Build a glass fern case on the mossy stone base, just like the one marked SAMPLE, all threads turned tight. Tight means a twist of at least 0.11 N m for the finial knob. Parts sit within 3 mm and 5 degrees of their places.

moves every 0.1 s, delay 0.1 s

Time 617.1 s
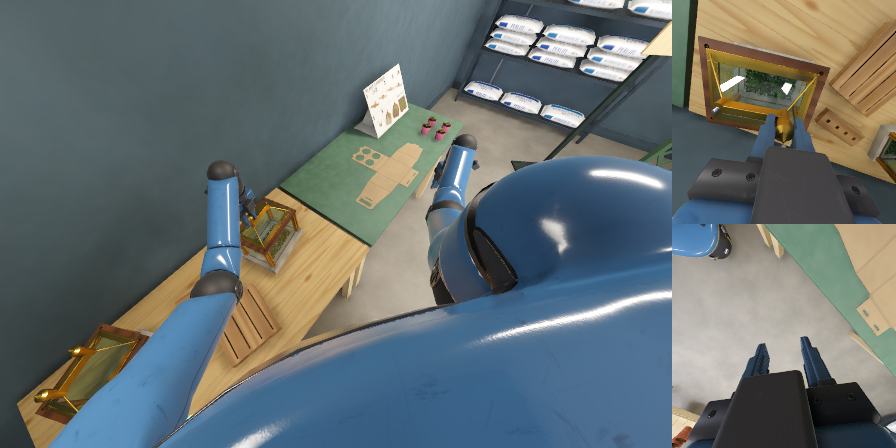C557 R606681403500600500472500596046e572621330 L423671361500600500461500408026e436624283

L500500500500556500500
L500500500500543500500
L500500499500521500500
hold
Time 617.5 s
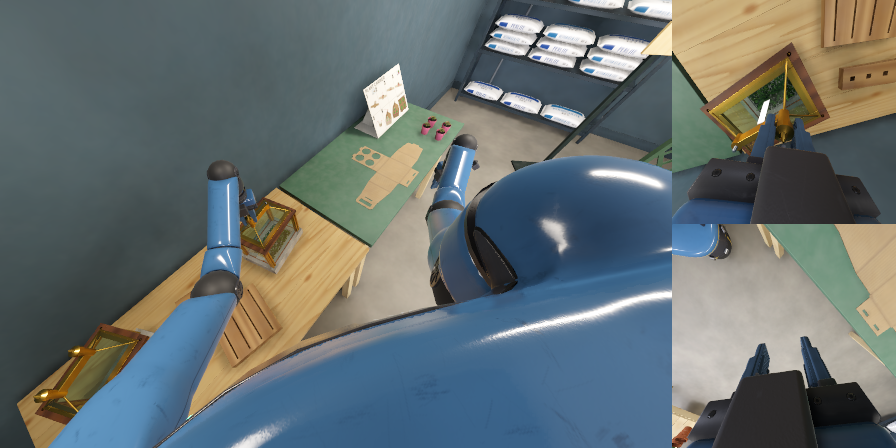C557 R606681403500600500472500596046e572621330 L423671361500600500407500462026e436624283

hold
L500500500500500500510
hold
hold
hold
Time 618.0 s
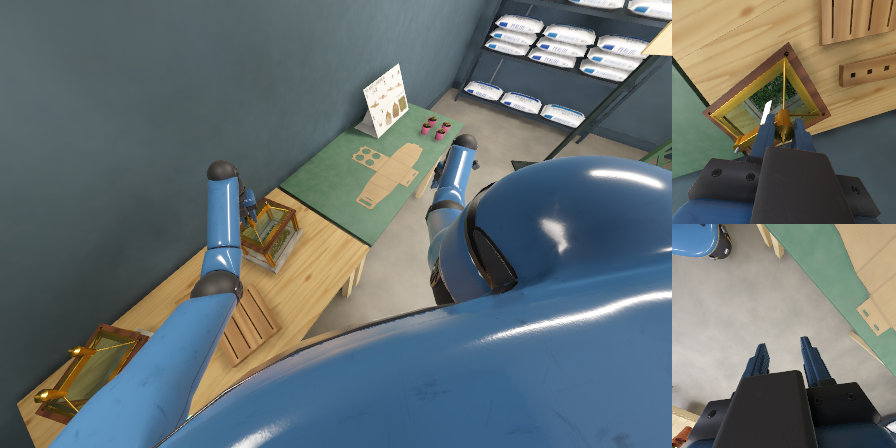C557 R606681403500600500472500596046e572621330 L423671361500600500406500467027e436624283

L500500500500495500500
L500499500500476500500
L500499500500455500500
L500499499500446500500
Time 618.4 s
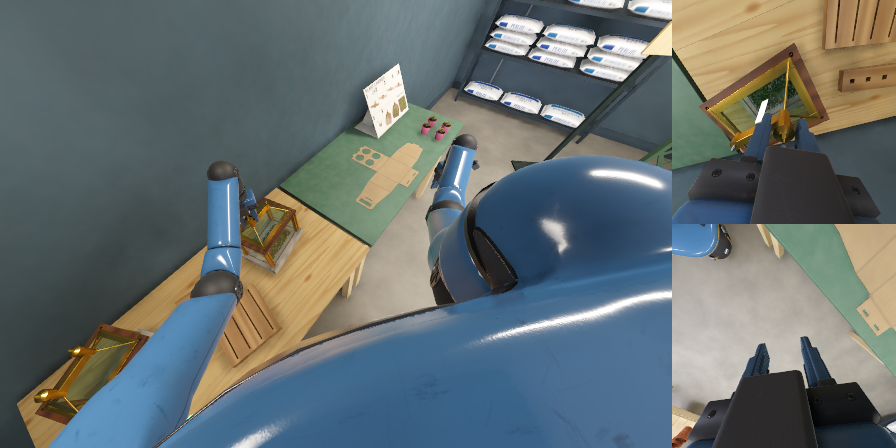C557 R606681403500600500472500596046e572621330 L423671361500600500409500459036e436624283

L500500499500444500500
L500500500500444500500
L500500500500444500500
L500499500500444500500
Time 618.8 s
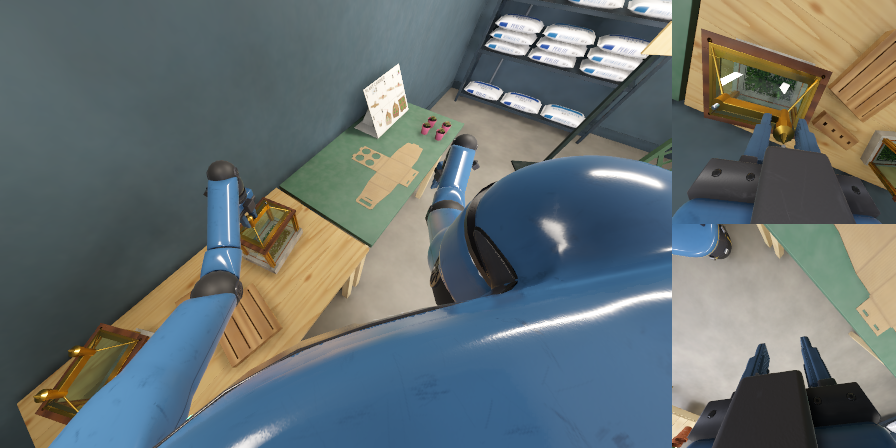C557 R606681403500600500472500596046e572621330 L423671361500600500467500406036e436624283

L500500499499445500500
L500500500499444500500
L500499500500444500500
L500499500500445500500
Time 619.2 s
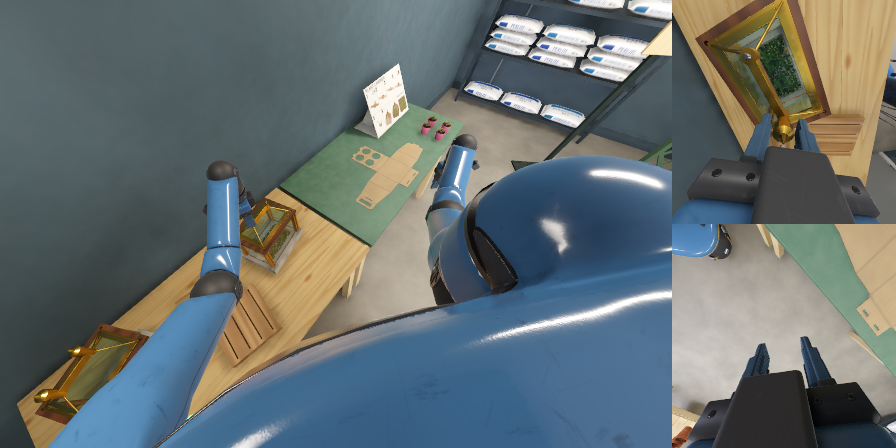C557 R606681403500600500472500596046e572621330 L423671361501600499559499419036e436624283

L500500499500444500500
L500500499500444501500
L500500500500444500500
L500499500500444500500
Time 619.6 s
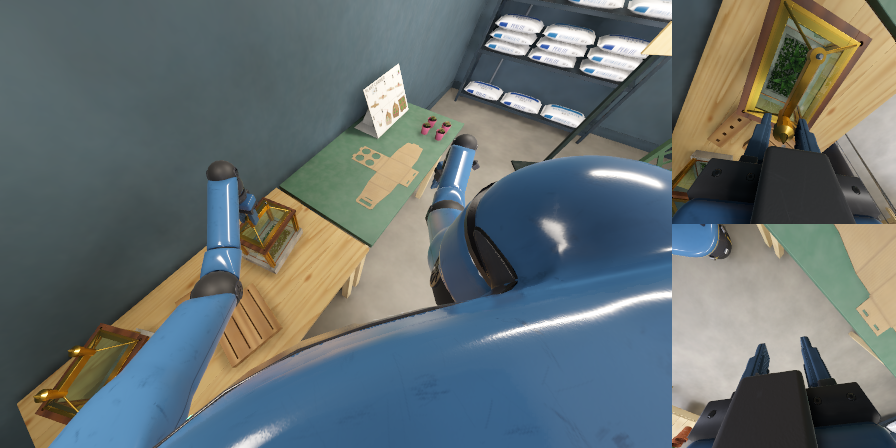C557 R606681403500600500472500596046e572621330 L423671361500600500600500492036e436625283

L500499500500445500500
L500500500500445500500
L500500499500444500500
L500500499500444500500
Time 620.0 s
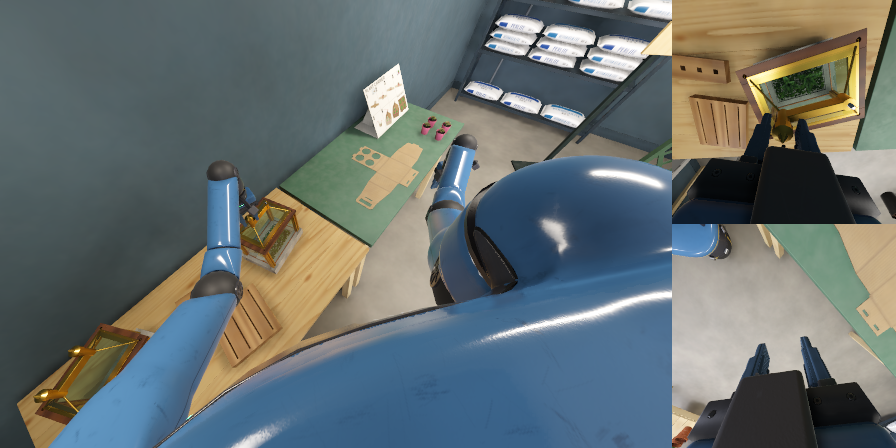C557 R606681403500600500472500596046e572621330 L423671361500600500572500569036e436625283

L500500500500444500500
L500499500500444500500
L500499500500448500464
L500500500500468500500
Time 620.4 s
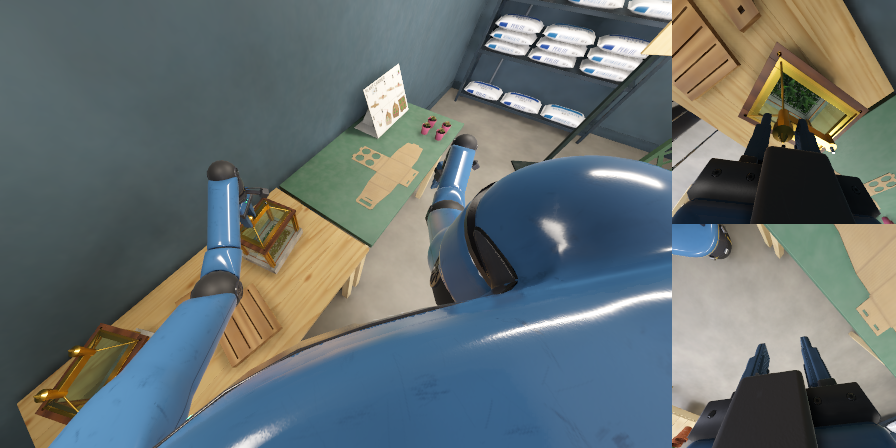C557 R606681403500600500472500596046e572621330 L423671361500600500494500600036e436625283

L500500500500489500500
hold
hold
hold
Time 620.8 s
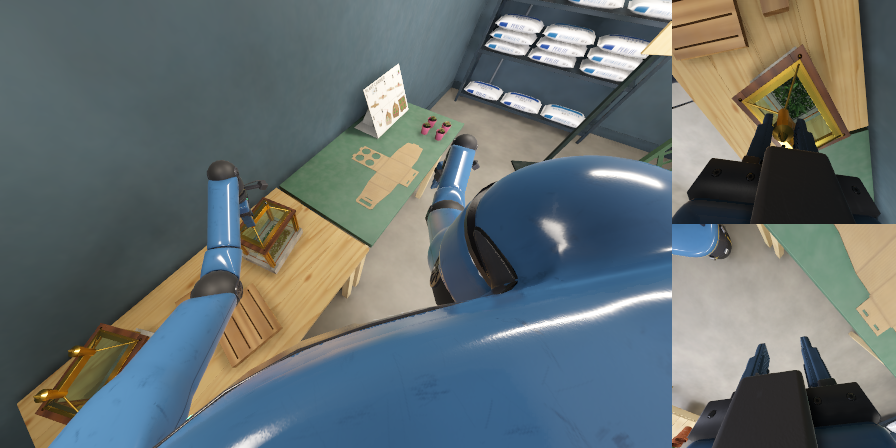C557 R606681403500600500472500596046e572621330 L423671361500600500466500594027e436624283

L500499499500504500500
L500499499500524500500
L500500500500545500500
L500500500500554500500
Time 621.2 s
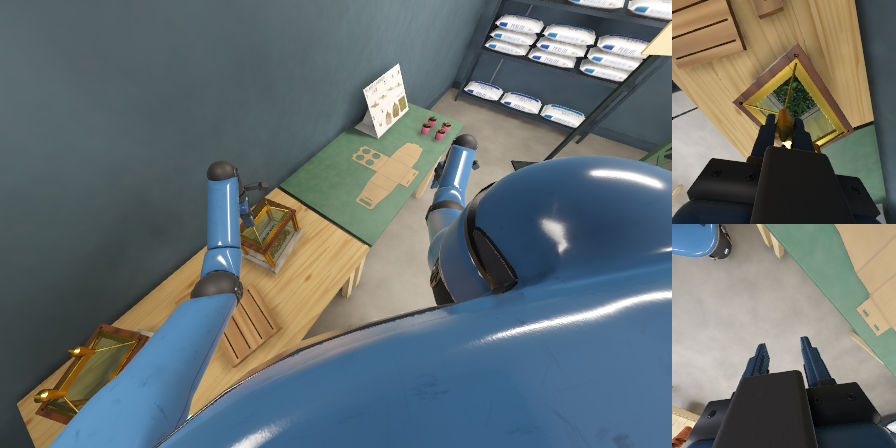C557 R606681403500600500472500596046e572621330 L424671361500600500481500598026e437625283

L500500500500556500500
L500500500500556500500
L500500500500555500500
L500500500500556499500
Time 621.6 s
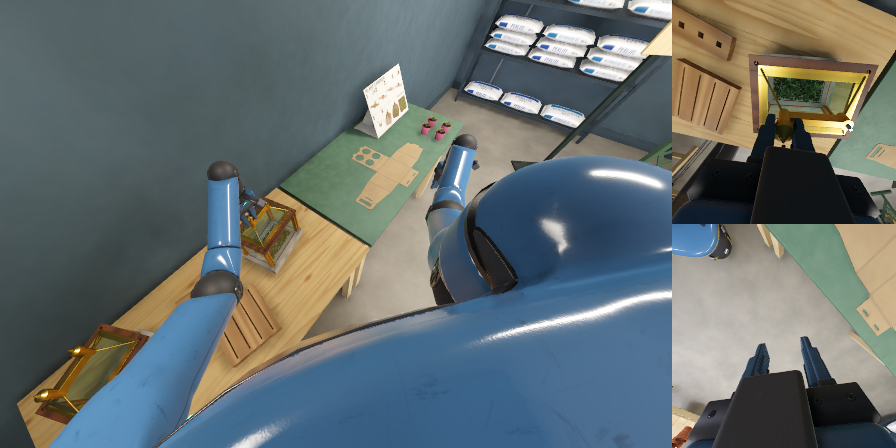C557 R606681403500600500472500596046e572621330 L423671361500600500561500579026e436624283

L500500500500556499500
L500500500500556500500
L500500500500556499500
L500500500500556499500
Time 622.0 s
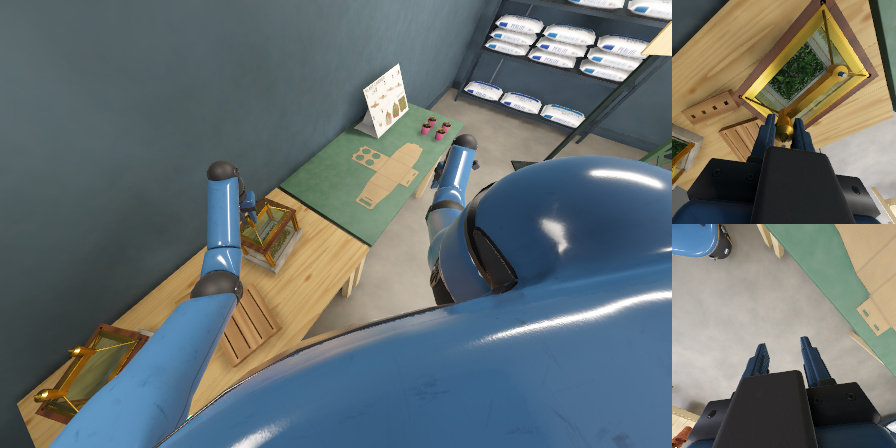C557 R606681403500600500472500596046e572621330 L423671361500600500599500517026e436624283

L501500500500556499500
L501500500500556499500
L500500500500555499500
L500500499500556499500
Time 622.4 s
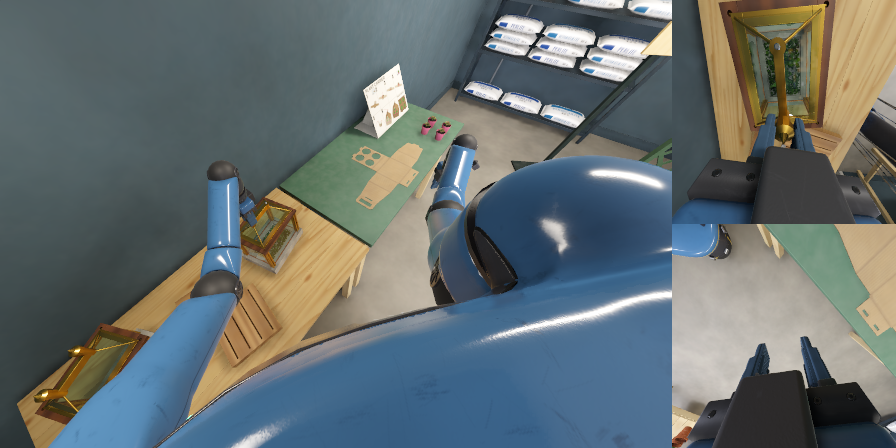C557 R606681403500600500472500596046e572621330 L423671361500600500570500428026e437624283

L501500499500556500500
L501500500500556500500
L500500500500556500500
L500500500500556500500
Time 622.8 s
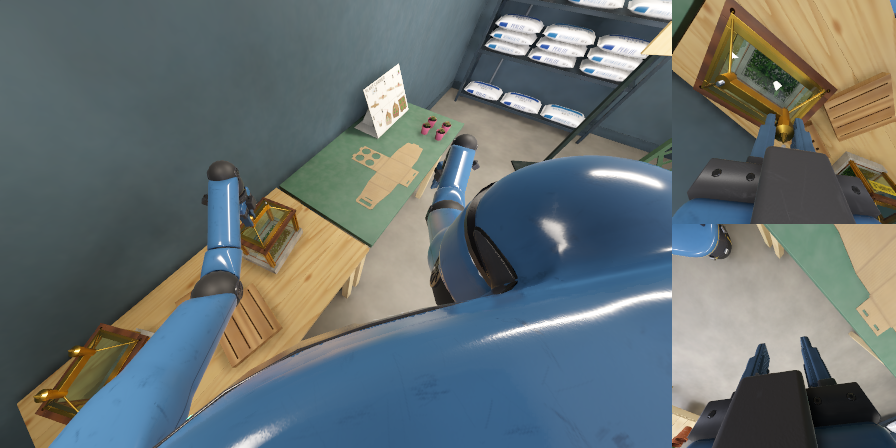C557 R606681403500600500472500596046e572621330 L424672361500600500492500400026e437624283

L500500500500556500500
L500500499500556500500
L500500499500552500500
L500500500500532500500
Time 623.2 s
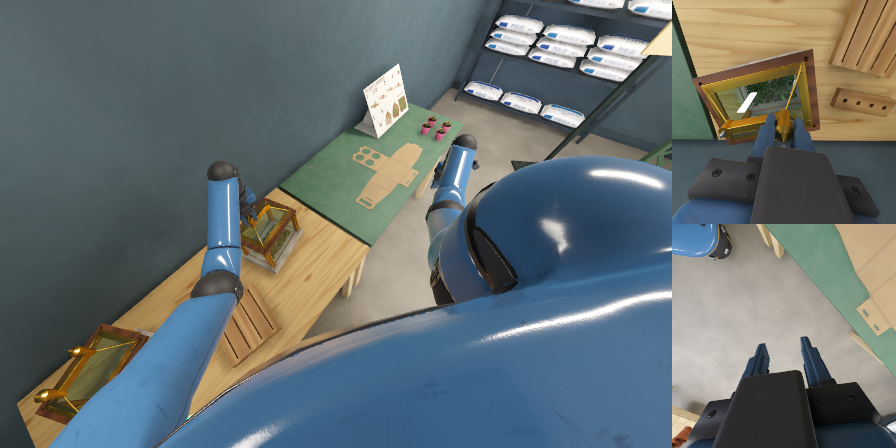C557 R606681403500600500472500596046e572621330 L423672361500600500419500441026e437625283

hold
hold
L500500499
hold
L500500500499500500510
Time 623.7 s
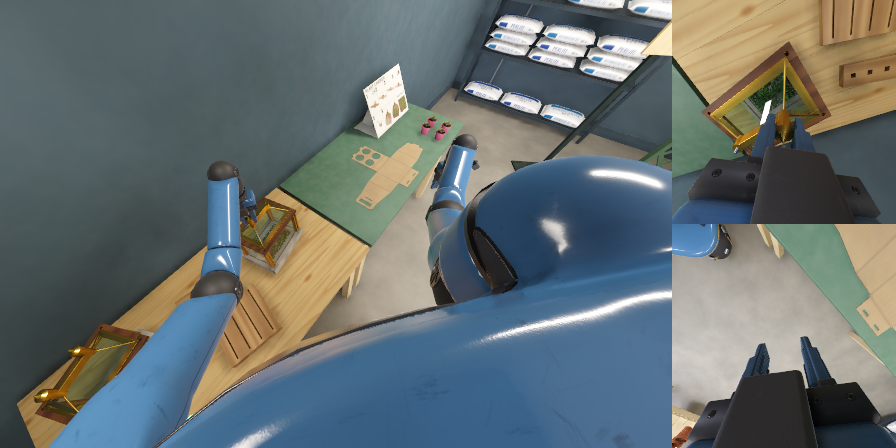C557 R606681403500600500472500596046e572621330 L423672361500600500406500466026e437625283

hold
L500500499500500500500
hold
hold
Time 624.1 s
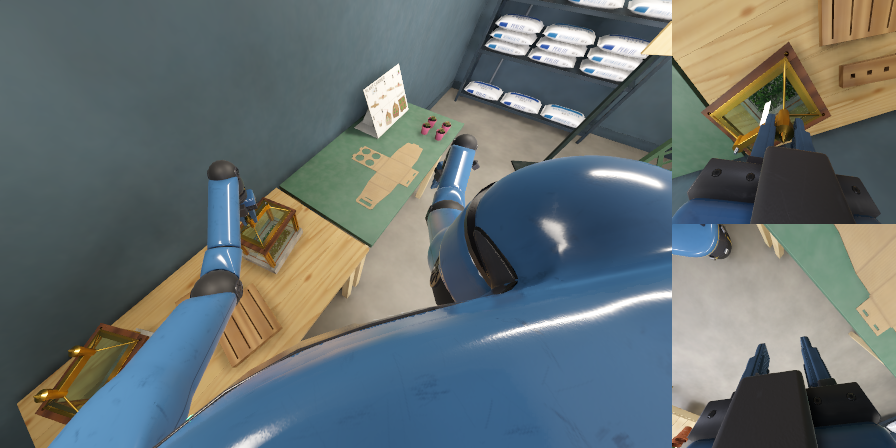C557 R606681403500600500472500596046e572621330 L423672361500600499406500466028e436624283

hold
L500499500500496500500
L500499500500475500500
L500500500500454500500
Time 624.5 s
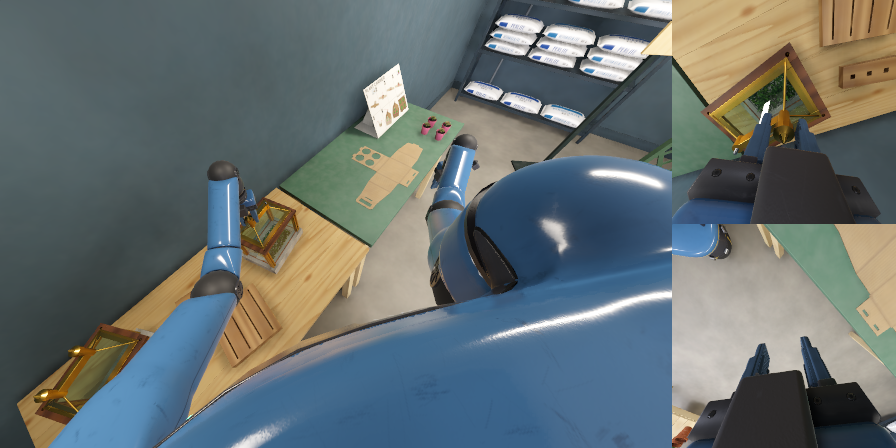C557 R606681403500600500472500596046e572621330 L423672361500600499407500464036e436624283

L500500500500445500500
L500499500500442500500
L500499500500442500500
L500500499500442501500
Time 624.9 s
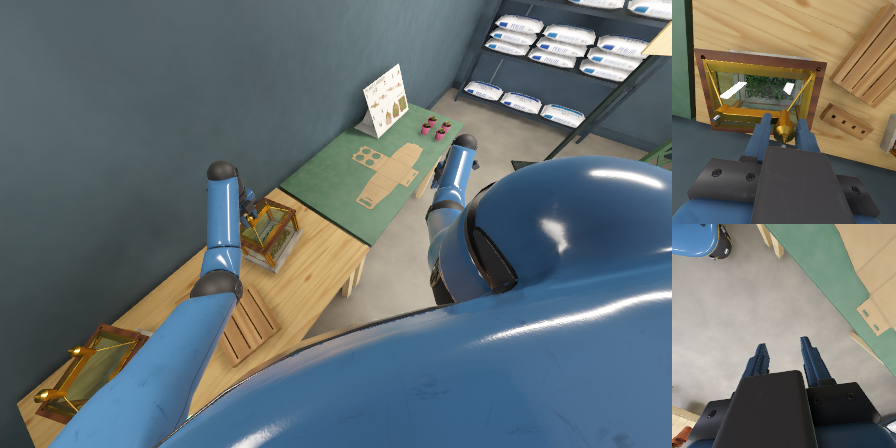C557 R606681403500600500472500596046e572621330 L423672361501600499460500408036e436624283

L500500499500442501500
L501500500500442500500
L500500500500442500500
L500499500500442500500
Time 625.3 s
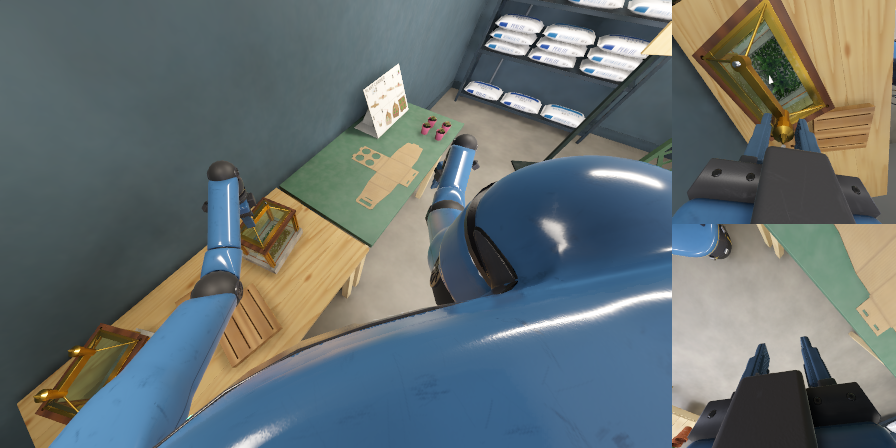C557 R606681403500600500472500596046e572621330 L424672361500600500546500411036e436625283

L500499500500442500500
L500500499500442500500
L500500499500443500500
L500500500500443500500
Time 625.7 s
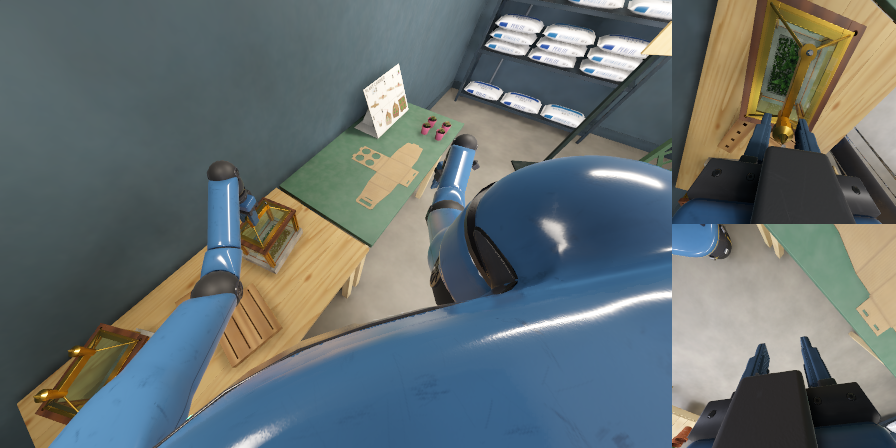C557 R606681403500600500472500596046e572621330 L424672361500600500598500480036e437625283

L500499500500442500500
L500499500500442500500
L500500500500442500500
L500500500500442500500
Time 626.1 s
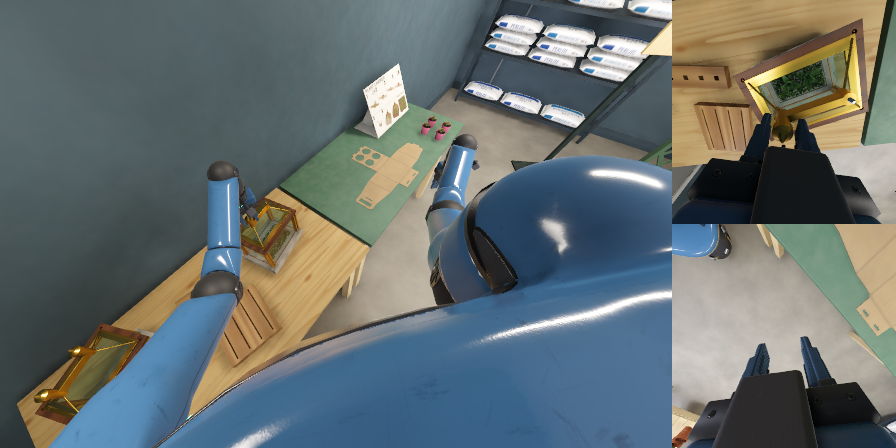C557 R606681403500600500472500596046e572621330 L424672361500600500578500563036e437625283

L500500499500442500500
L500499499500442500500
L500499500500443500500
L500500500500447500464
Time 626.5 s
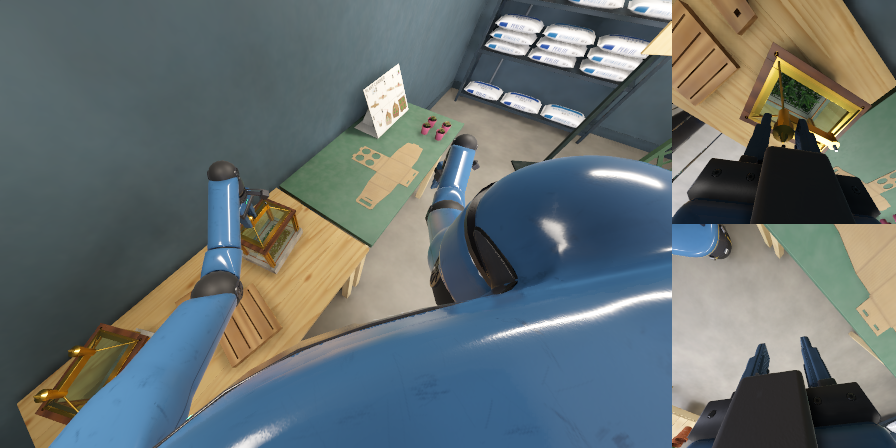C557 R606681403500600500472500596046e572621330 L424672361500600500500500600036e437625283

L500500499500467500500
L499500499500488500500
hold
L500500500
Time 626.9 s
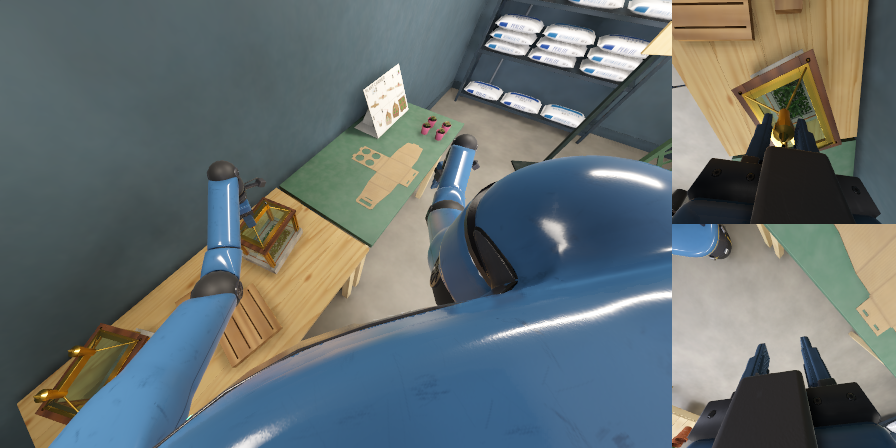C557 R606681403500600500472500596046e572621330 L423672361500600500450500587027e436625283

hold
L500500500500504500500
L500500500500525500500
L500500500500547500500
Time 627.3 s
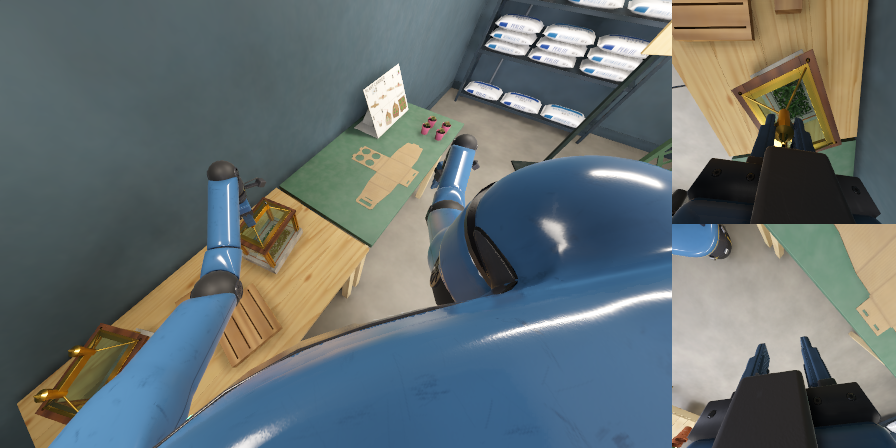C557 R606681403500600500472500596046e572621330 L423672361500600500452500588026e436624283

L500500500500556500500
L500500500500557500500
L500500500500558500500
L500500500500558499500
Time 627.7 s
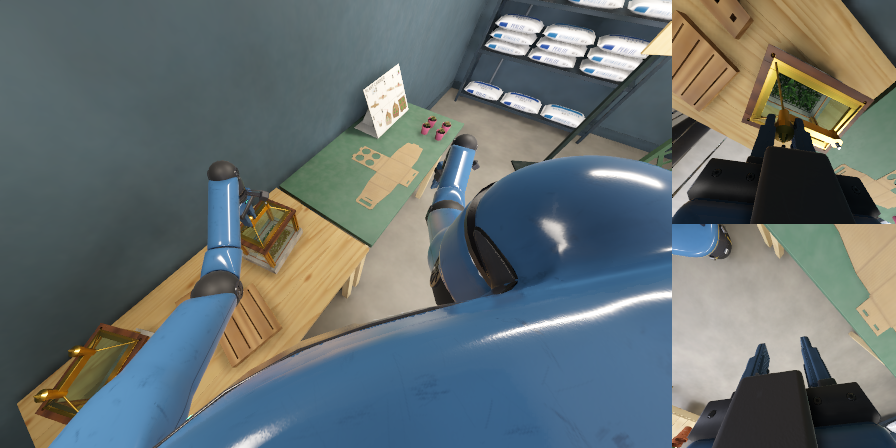C557 R606681403500600500472500596046e572621330 L423672361500600500529500596026e436624283

L500500500500558499500
L500500500500558499500
L500500500500558499500
L500500500500558499500
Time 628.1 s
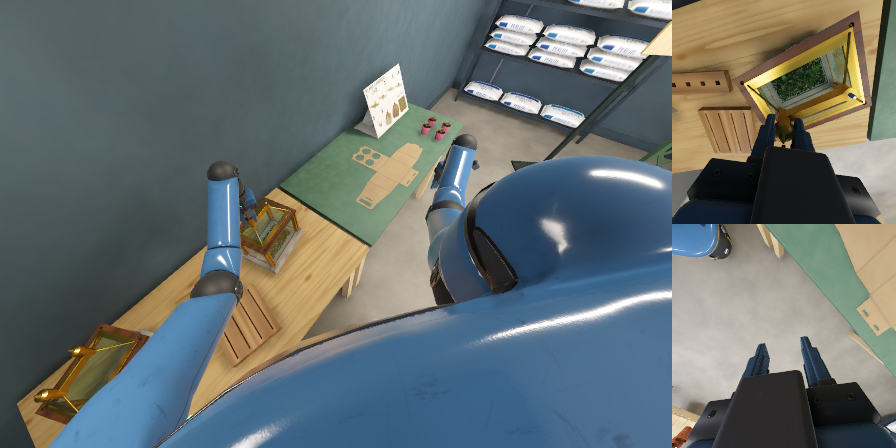C557 R606681403500600500472500596046e572621330 L423672361500600500593500538026e436624283

L500500500500558499500
L500500500500558499500
L501500500500558499500
L501500500500558499500
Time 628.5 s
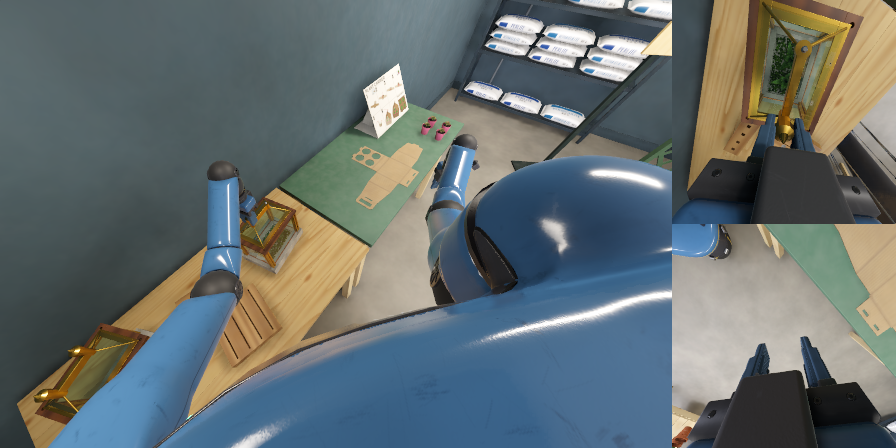C557 R606681403500600500472500596046e572621330 L423672361500600499588500452026e436624283

L500500500500558499500
L500500499500558499500
L500500499500558499500
L500500500500558499500
